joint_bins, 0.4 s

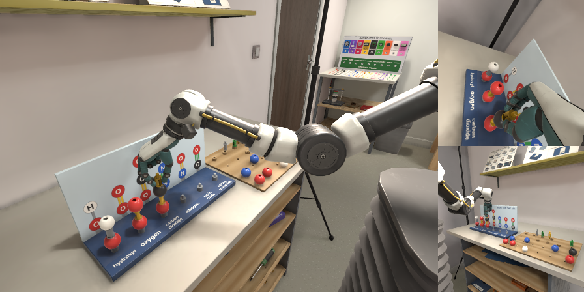R joints 52 -15 59 5 -78 -23, 667 -44 151, 0 0 -100, 84 54 0, 13, tips 14 33 124, 23 61 125, 6 61 125, -10 43 56, -22 41 51. Torso joints 402. Base. Camera 338 391 520, 29 -84 -46, -95 -32 -2

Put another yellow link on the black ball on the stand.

132 128 134 128 118 130 131 129 113 128 128 142 128 128 143 128 128 127 131 128 126 131 128 128 128 128
